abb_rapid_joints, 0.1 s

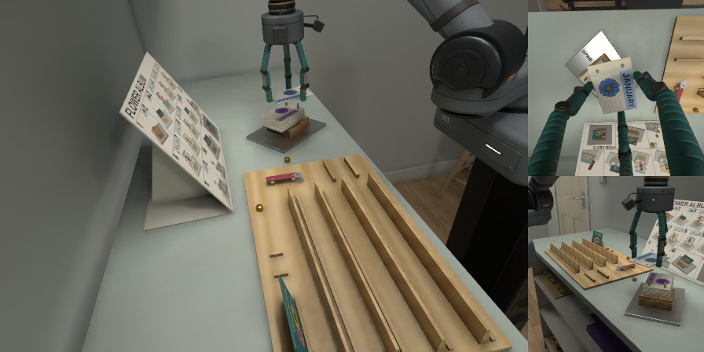R joints -24 82 38 75 -23 79 -122, 431 -302 137, -1 0 -100, -66 75 0, 87. Torso joints 748. Camera 606 514 461, -9 -81 -58, -98 17 -9
MoveAbsJ [-23.8,81.8,37.6,75.4,-22.8,79.5,-122.2], vmax, fine, tool0;
g_MoveTo 87.1;
Set_torso [747.9];

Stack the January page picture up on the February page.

MoveAbsJ [-20.4,78.8,39.9,72.3,-22.7,80.0,-140.9], vmax, fine, tool0;
g_MoveTo 76.0;
Set_torso [746.7];
